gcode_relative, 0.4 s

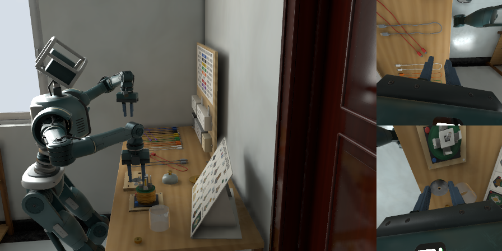R 388 -355 160, 0 0 -100, 100 1 0, 41. L 340 231 281, 0 0 -100, -97 26 0, 27. Base. Camera 440 -1783 805, 11 95 -29, 99 -12 -1

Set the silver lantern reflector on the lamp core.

T1 G91 G1 X27.4 Y72.2 Z43.5 A0.1 B-0.4 C-0.8 S34.9
